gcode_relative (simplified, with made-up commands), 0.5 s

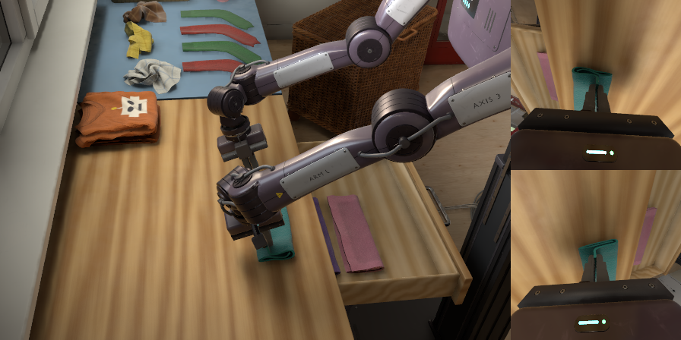R 480 -201 803, -33 18 -93, -94 -1 33, 3. L 486 19 804, -31 -18 -93, 95 -1 -32, 3. Base. Camera 645 842 1717, -12 -75 -65, -99 13 3

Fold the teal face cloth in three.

T1 G91 G1 X8.6 Y-0.9 Z-8.1 A-0.1 B3.5 C0.0 S0.5
T2 G91 G1 X3.7 Y-0.4 Z-7.4 A-0.3 B4.6 C0.3 S0.2
